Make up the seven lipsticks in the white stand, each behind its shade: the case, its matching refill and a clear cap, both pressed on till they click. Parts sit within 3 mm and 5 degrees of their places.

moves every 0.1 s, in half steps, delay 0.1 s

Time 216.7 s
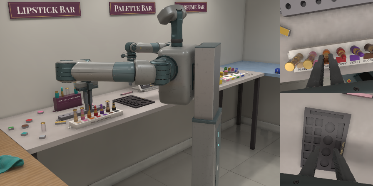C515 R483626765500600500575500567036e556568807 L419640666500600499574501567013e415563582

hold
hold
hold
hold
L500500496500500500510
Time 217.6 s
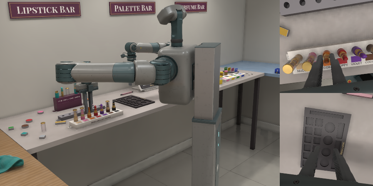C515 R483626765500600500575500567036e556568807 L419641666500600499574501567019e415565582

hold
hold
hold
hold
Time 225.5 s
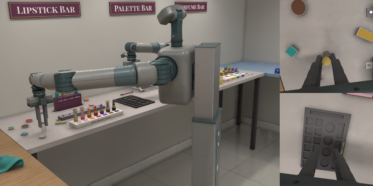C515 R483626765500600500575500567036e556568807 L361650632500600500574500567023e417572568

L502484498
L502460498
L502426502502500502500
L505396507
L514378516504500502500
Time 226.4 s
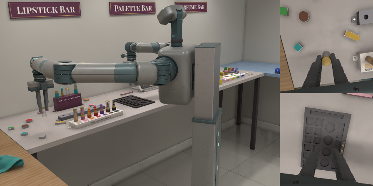C515 R483626765500600500575500567036e556568807 L364626636498600502574500567023e418560567

L595454580504500502500
L605474581504500502500
L614488576504500502500
L620494571506500503500
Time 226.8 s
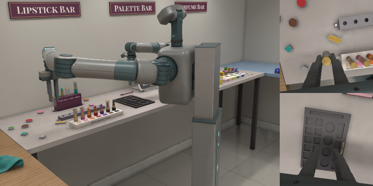C515 R483626765500600500575500567036e556568807 L377617648496600504574501567023e418555569

L626498561
L629500552506500501500
L632502544506500501500e500488516
L631512534e498496516
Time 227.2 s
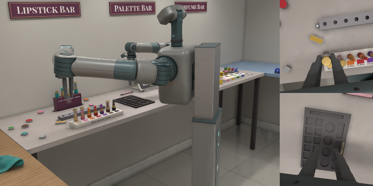C515 R483626765500600500575500567036e556568807 L396617659494600506574501567023e418554572

L624524525504500502500e498498518
L603536516e496510518
L571542509e495520511
L542538503502500500500
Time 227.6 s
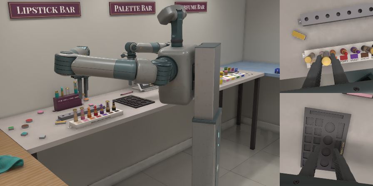C515 R483626765500600500575500567036e556568807 L415620664492599508574501567023e417553574

L522524499
hold
hold
L502500498
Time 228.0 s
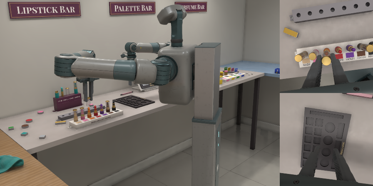C515 R483626765500600500575500567036e556568807 L420625665492599509574500567023e417555575

hold
hold
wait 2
L498498496
hold
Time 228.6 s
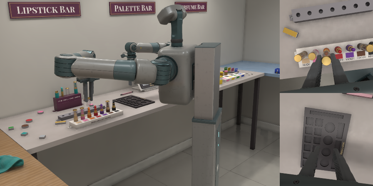C515 R483626765500600500575500567036e556568807 L420625665492599509574500567023e417556575

hold
hold
hold
L502520496
L504538497
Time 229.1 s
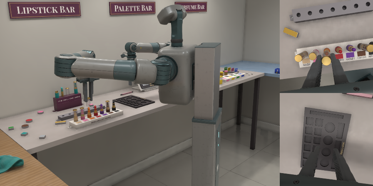C515 R483626765500600500575500567036e556568807 L420625665492599509574500567023e417556574

L505548495
L505544495
L505534495
L505524493
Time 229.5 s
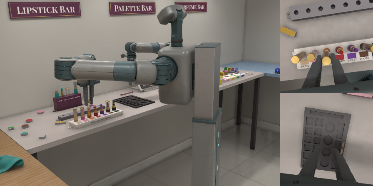C515 R483626765500600500575500567036e556568807 L420631665492599509574500567023e416559574

L505514495
L502510496
L498506502
L495502505
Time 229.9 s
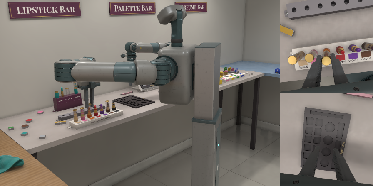C515 R483626765500600500575500567036e556568807 L421634664492599509574500567023e416562574

L495500505
L496502503
L498502502
L500504500496500498500
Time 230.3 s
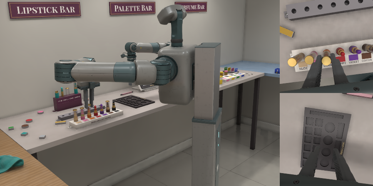C515 R483626765500600500575500567036e556568807 L420635665492599509574500567023e416562575

L500504498491500491500
L500508500486500486500
L500510500486500486500
L500512500489500491500
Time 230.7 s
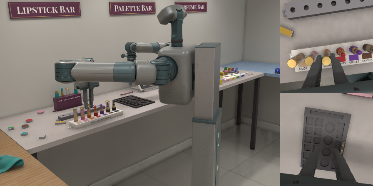C515 R483626765500600500575500567036e556568807 L419636665496600505574500567023e416562577

L500510498
hold
hold
hold
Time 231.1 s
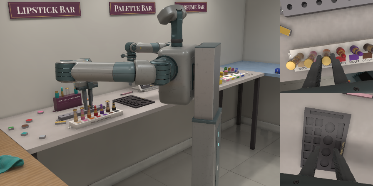C515 R483626765500600500575500567036e556568807 L419637666500600500574500567023e415563581

hold
L502508496
L502516496
L502522496
L502528496
hold
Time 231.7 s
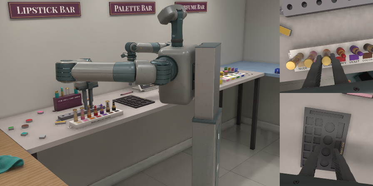C515 R483626765500600500575500567036e556568807 L419638666499600500574500567023e415563581

hold
L502516496
L502506496
L502504496
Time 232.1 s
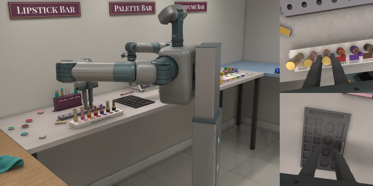C515 R483626765500600500575500567036e556568807 L419638666499600500574500567023e415563581

hold
hold
hold
R520500517500506500500 L502504496500500500512
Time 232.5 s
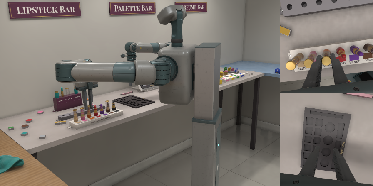C515 R483626765500600500575500567036e556568807 L419638666500600500574500567023e415563581

R540502539500512500500 L502500496
R566506568500522500500 L502474498e502478504
R584506587500528500500 L507442495e503466494
R597508598502532500500 L524420471e507452475
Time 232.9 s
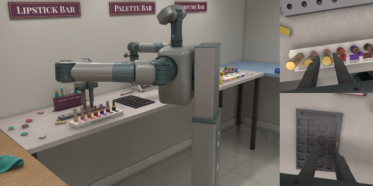C515 R489627772500600499579500561036e563569808 L419637666500600500574500567035e415563581

R600508603502534500500 L543418441
R600508603502536500500 L557436408
R600508605500536500500 L562458383
R602508605500536500500 L554478366
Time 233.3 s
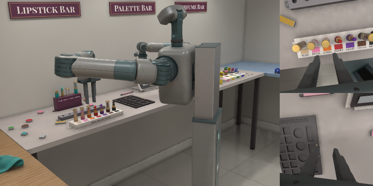C515 R504628789500600500589500545036e585570807 L426625657499600500574500567035e417556574

R602510605500534498500 L543490356
R602508605502534498500 L522496352498500498500e545510356
R602508605502534498500 L500498349e558510352
R602508607502536500500 L471500352
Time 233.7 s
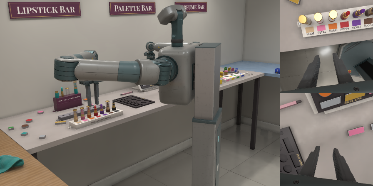C515 R520630806500600499596500527036e603569802 L432623635499600501574500567035e422555553

R602508607502536500500 L453502357
R602508607502536500500 L435504371
R602508605502534498500e551502476 L429508387
R602510605502534498500e543502479 L436514412
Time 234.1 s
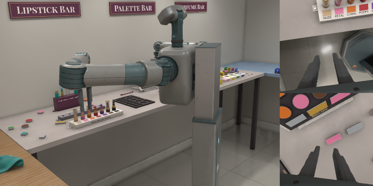C515 R536632823499600499600501508036e615569797 L424623613500600501574499567035e433559531

R602510607502534498500e534504482 L449518436
R602510607502536500500e526502485 L468514462
R600510607502536500500e517502490 L484510480
R597508602502534500500
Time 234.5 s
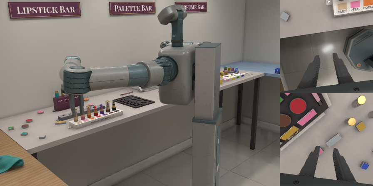C515 R551633841500600499599500489036e622569794 L417626604501600500574499567035e439561522

R592506594502530498500 L498500496
R575504578502526498500
R558502557502520498500
R536500535
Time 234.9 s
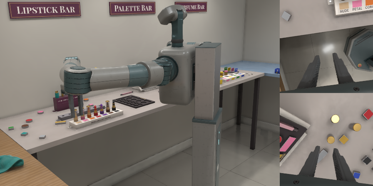C515 R565635855500600499596500473036e623569793 L416626603500600500574500567035e440562522

R518500516
hold
R502498500
hold
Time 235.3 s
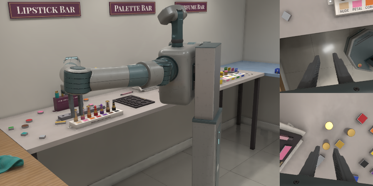C515 R568635859500600500595500469036e622569793 L416626603500600500574500567035e440562522

hold
R500516498
R500538498
R500558500
R502568500
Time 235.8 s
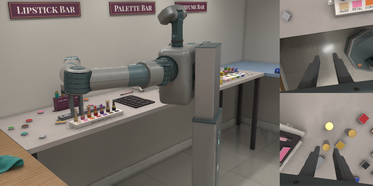C515 R568639859500600500595500469036e622569794 L416626603500600500574500567035e440562522

R502560498
R502546498
R500526498
hold
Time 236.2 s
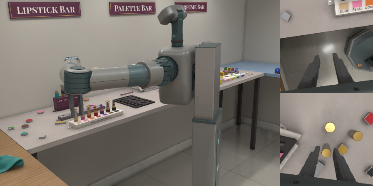C515 R568648859500600500595500469036e621569794 L416626603500600500574500567035e440562522

hold
hold
hold
R502498496500500500464
hold
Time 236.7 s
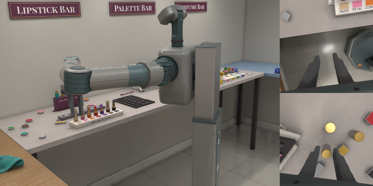C515 R568649859500600500595500469036e621569794 L416626603500600500574500567035e440562522

hold
hold
R500492498
R500470498e504506500
R498438496
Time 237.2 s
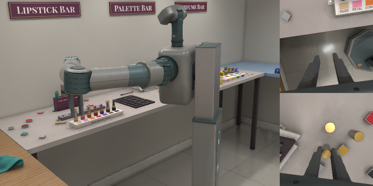C515 R568649859500600500595500469024e621569794 L416626603500600500574500567035e440562522

R489404489
R477380477
R453380458498500502500
R430394441
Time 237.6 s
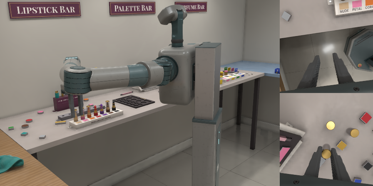C515 R566638858500600500595500469024e622569794 L416626603500600500574500567035e440562522

R411424423
R398450411496500500500
R391474402
R387488398496500502500
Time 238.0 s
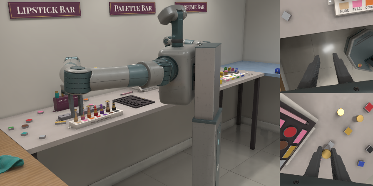C515 R554624848500600499595500469024e620568795 L416626603500600500574500567035e440562522

R388494394
R388496392
R390498392496500502500
R390498390
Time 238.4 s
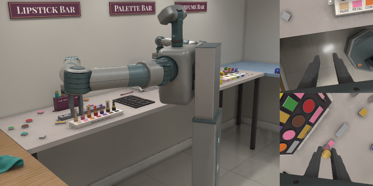C515 R536622832500600498595500469024e613568798 L416626603500600500574500567035e440562522

R393498388496500502500
R395498389
R397498387e416500528 Le500500502
R397498385496500502500e409500523
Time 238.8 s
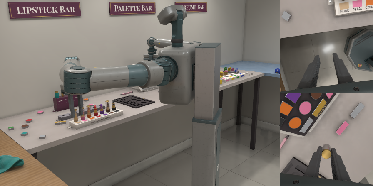C515 R519622815499600497595500469024e602569803 L416626603500600500574500567035e440562522

R399496383e401496522
R401498381e395496522
R403498382498500502500
R404498380
